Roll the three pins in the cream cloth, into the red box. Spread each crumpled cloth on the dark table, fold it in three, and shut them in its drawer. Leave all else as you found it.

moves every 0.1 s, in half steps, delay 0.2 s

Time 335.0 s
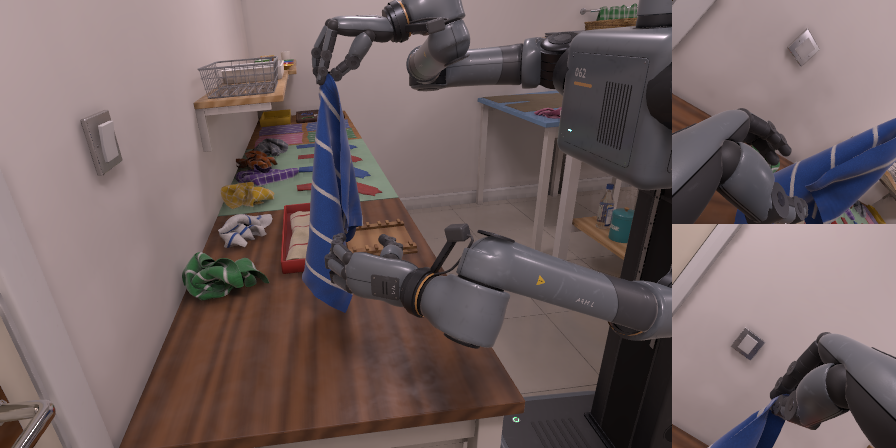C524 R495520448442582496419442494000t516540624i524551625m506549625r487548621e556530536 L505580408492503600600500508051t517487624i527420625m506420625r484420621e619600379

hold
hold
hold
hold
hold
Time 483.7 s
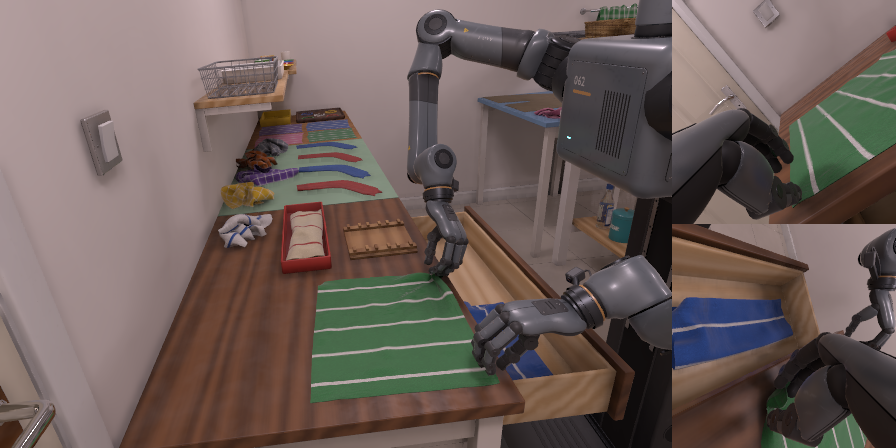C524 R546623463459591497549519415029t516524623i526569624m506569625r486567621e562510543 L553624388453588497588547507029t517475624i526429624m506430624r486433621e615532329

R506480504494512496500 L506484500500500490500
R504478504494512496500 L504480502500500490500
R502476504496514494500 L500478504500500492500
R502476502496516494500 L500476502500500490500
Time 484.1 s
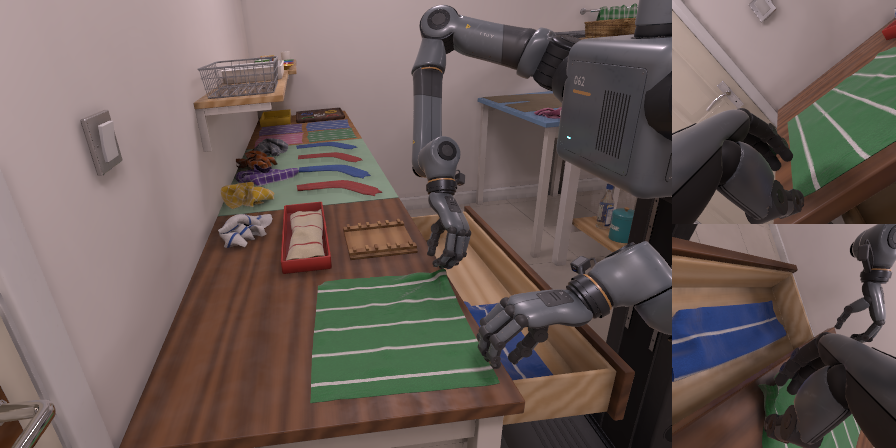C524 R548619465461592497542515411034t517521623i526571625m506572624r485571621e565508546 L556621388459591497591542507033t517478623i526428624m506428625r485429621e619529329

R500478500494514494500 L500476502502500490500
R500480500494512494500 L500478502502500492500
L500488502
L500496502
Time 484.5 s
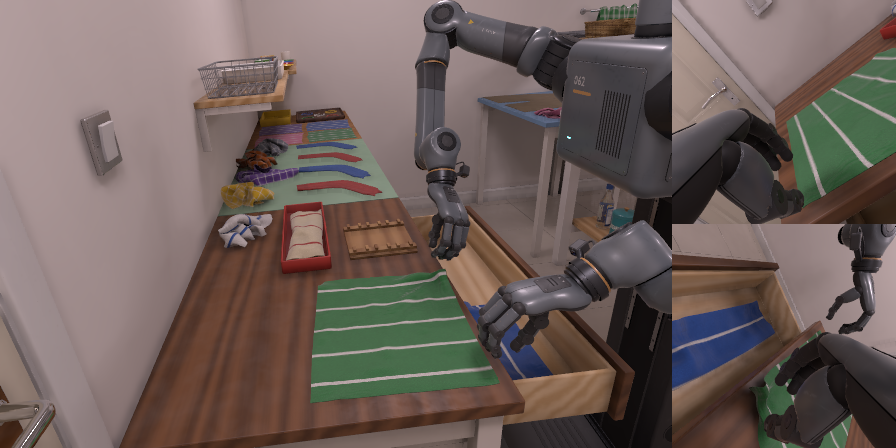C524 R549614465465594497533510406034t517521623i526571625m506572624r485571621e568506550 L556616389465594498593535507033t517478623i526428624m506428625r485428621e624524329

R500500500
hold
R498500500500502500500 L498500500
R492498500498508498500 L492498500500500498500
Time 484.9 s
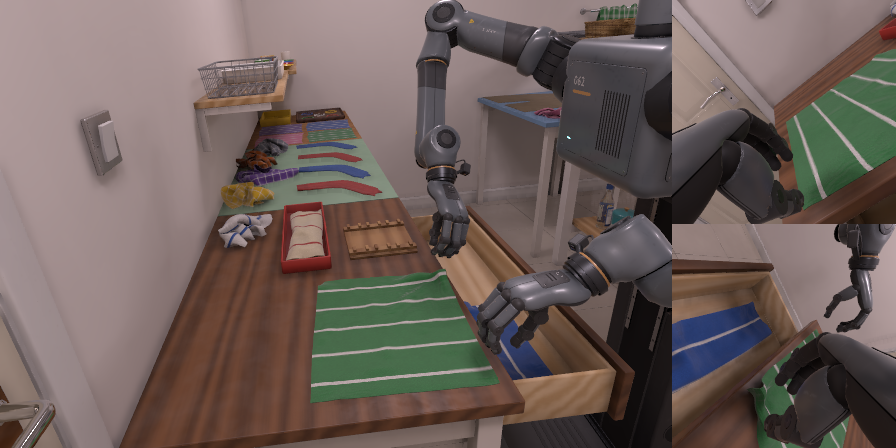C524 R549613465466594497532509406034t517521623i526571625m506572624r485571621e569505551 L556615389466594498594534507033t517478623i526428624m506428625r485428621e625522329

R486498499494516496500 L484496499
R480498499492520496500 L480496499500502496500
R478498501492522496500 L476496499
R476496499492524496500 L474496499498500496500
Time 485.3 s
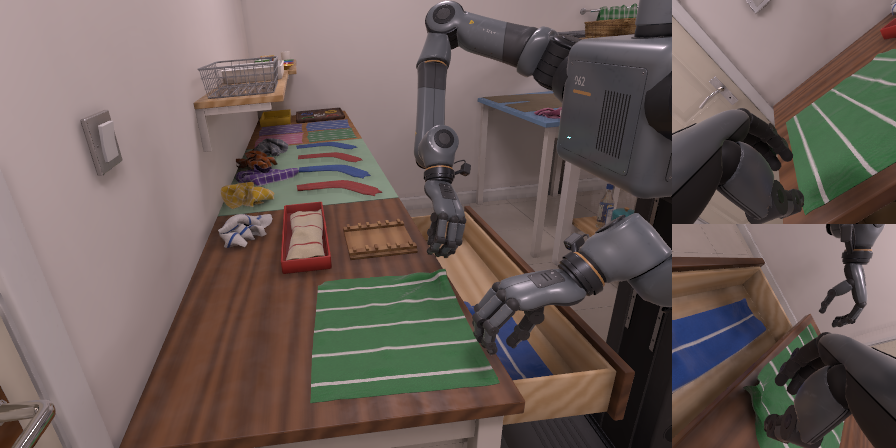C524 R547613465468595498524506403034t517521623i526571625m506572624r485571621e570506551 L554615389467594498594533507033t517478623i526428624m506428625r485428621e625522329

R476496499492526496500 L474496499498500494500
R474498499492526494500 L474498499500500494500
R474500499492528494500 L472498499500500496500
R472498499492530496500 L470498499500500496500
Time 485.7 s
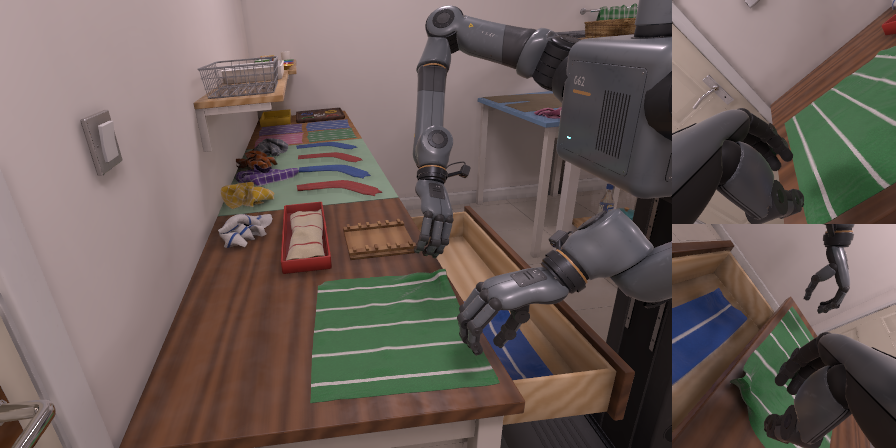C524 R542612465470595498508500400034t517521623i526571625m506572624r485571621e571508554 L549614389471596498595530507033t517478623i526428624m506428625r485428621e623522329

R472498499492530496500 L470498499500500494500
R472500499492530494500 L468498499500500494500
R470500499492532494500 L468498499500500494500
R470500499492532494500 L468498499500500494500e478496505
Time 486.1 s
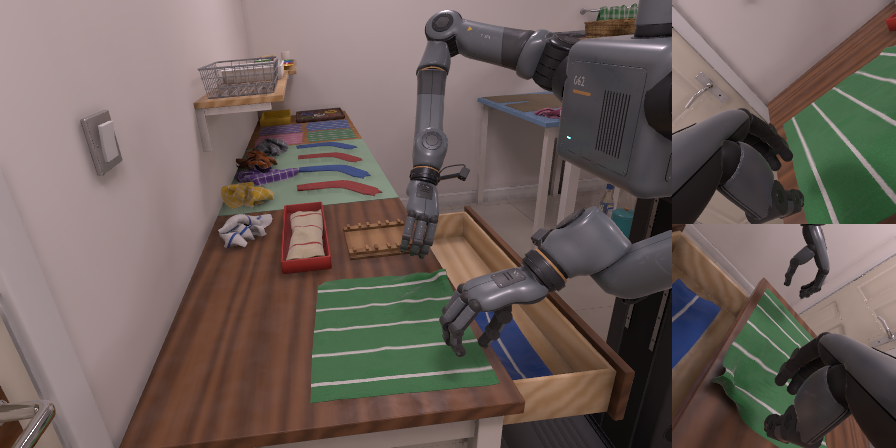C524 R536612465475597498483494402034t517521623i526571625m506572624r485571621e571511555 L542614389475597498597525507033t517478623i526428624m506428625r485428621e620522329

R470500499494534494500 L466500496500500496500e474496507
R470498499494534496500 L466500498500500496500
R470498497494534496500 L466500496500500494500
R472502499496534494500 L466502496500500492500
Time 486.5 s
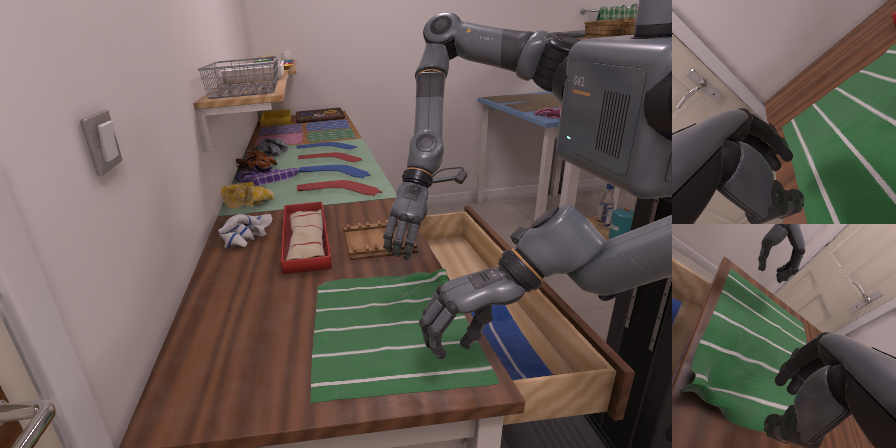C524 R530612465479598499462491408034t517521623i526571625m506572624r485571621e569512554 L535614388478598499597522507033t517478623i526428624m506428625r485428621e615522330

R470502499496534494500 L466502496498502494500
R470504499496534494500 L464504498498502494500
R470506499496534494500 L466504498500502494500
R470508499496534494500 L466506496500502494500
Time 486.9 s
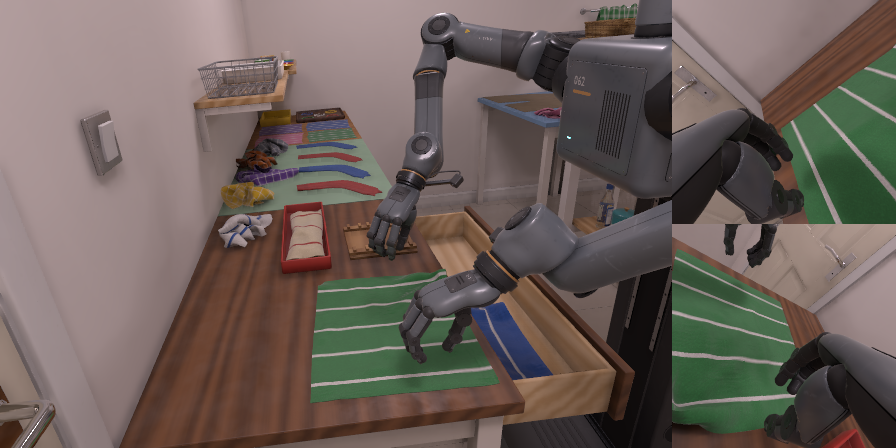C524 R523612464484599500437490423034t517521623i526571625m506572624r485571621e567512551 L527614388484599499598516506033t517478623i526428624m506428625r485428621e610522331

R472508499496534494500 L466506496500502494500
R472508499496534496500 L466506498500502494500
R472508501498534496500e487516483 L468508497500502494500
R472510501498532494500 L468508497500502494500
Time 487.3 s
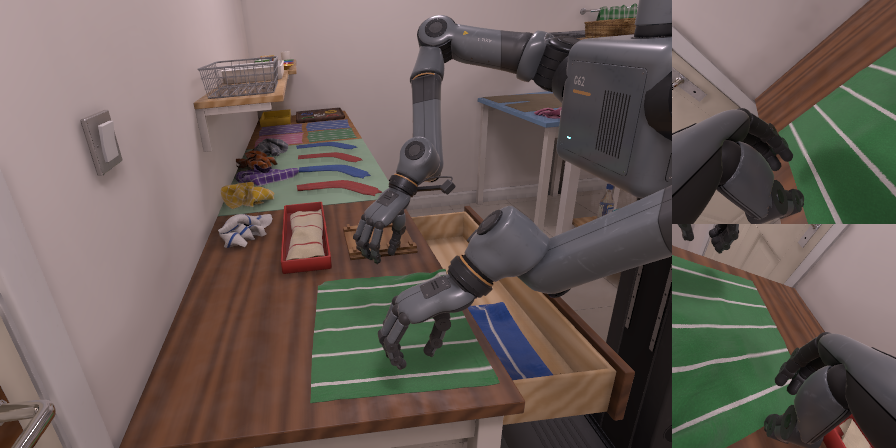C524 R517614464489599500419492442034t517521623i526571625m506572624r485571621e564513547 L520615387489599499599511505033t517478623i526428624m506428625r485428621e605522333

R474512501498532494500 L470508497500502494500
R476512499498530496500 L470508497500502496500e473496513
R476510499498530496500 L472510497500502496500
R478510501498528496500 L472510497500502494500
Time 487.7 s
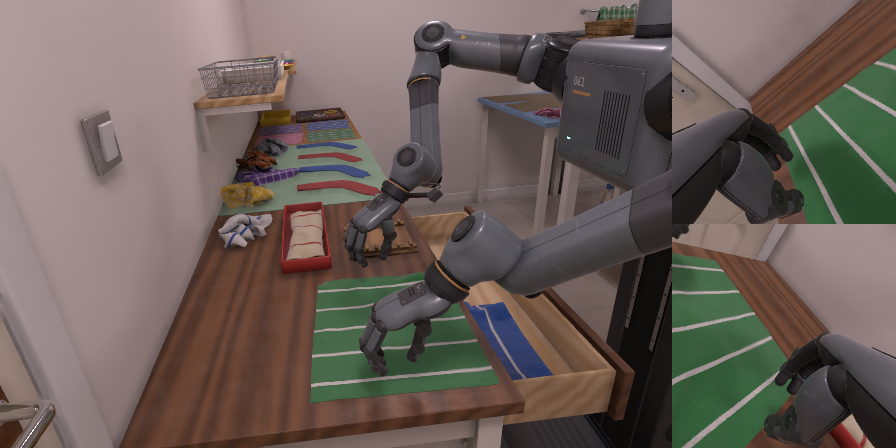C524 R511616464494600501408494461034t517521623i526571625m506572624r485571621e561516543 L514617387493600500600507503033t517478623i526428624m506428625r485428621e599523335

R478512501498526494500 L474510497500502494500
R478510501498526494500 L476508499500502496500
R482510499500524496500 L478508497498502496500
R484510499500522498500e489504473 L478508497500502496500
